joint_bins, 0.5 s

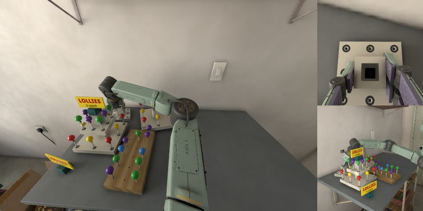R joints -7 103 -84 86 -103 81 59, 676 506 67, 41 30 -86, 59 -81 0, 37. Torso joints 581. Base. Camera 238 35 472, 77 33 -54, 39 -92 0

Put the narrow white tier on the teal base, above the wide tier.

128 137 136 119 138 136 118 58 128 128 128 128
